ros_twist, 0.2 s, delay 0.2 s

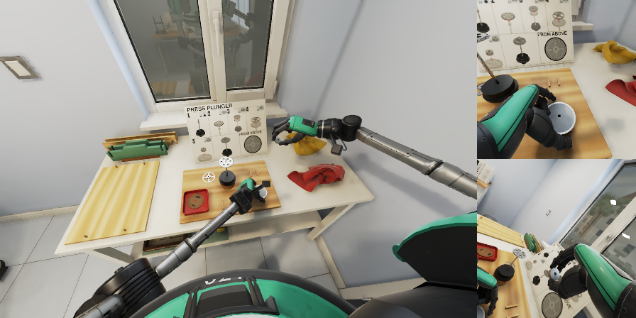R 516 -231 1041, 31 48 -82, 43 70 57, 17, tips 15 30 124, 24 63 126, 6 62 126, -11 43 56, -22 42 51. L 450 -163 791, 7 -56 -82, -99 -17 4, 58, tips 15 3 124, 15 -96 126, 6 -44 75, -10 -40 66, -22 -39 59. Base. Head -9 47. Camera 88 -12 1435, 66 -10 -74, -15 -99 0

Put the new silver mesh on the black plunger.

right_twist: {linear: {x: 0.000, y: 0.000, z: 0.000}, angular: {x: 0.00, y: 0.00, z: 0.00}}
right_gripper: {position: 0.002}
right_thumb: {thumb_x: 0.000, thumb_y: 0.000, thumb_z: 0.000}
right_index: {index_x: 0.000, index_y: 0.000, index_z: 0.000}
right_middle: {middle_x: 0.000, middle_y: 0.000, middle_z: 0.000}
right_ring: {ring_x: 0.000, ring_y: 0.000, ring_z: 0.000}
right_little: {little_x: 0.000, little_y: 0.000, little_z: 0.000}
left_twist: {linear: {x: 0.000, y: -0.001, z: -0.001}, angular: {x: 0.00, y: 0.00, z: 0.00}}
left_gripper: {position: 0.057}
left_thumb: {thumb_x: 0.000, thumb_y: 0.000, thumb_z: 0.000}
left_index: {index_x: 0.000, index_y: 0.000, index_z: 0.000}
left_middle: {middle_x: 0.000, middle_y: 0.000, middle_z: 0.000}
left_ring: {ring_x: 0.000, ring_y: 0.000, ring_z: 0.000}
left_little: {little_x: 0.000, little_y: 0.000, little_z: 0.000}
cmd_vel: {linear: {x: 0.000, y: 0.000}, angular: {z: 0.00}}
head: {pan: 0.00, tilt: 0.00}
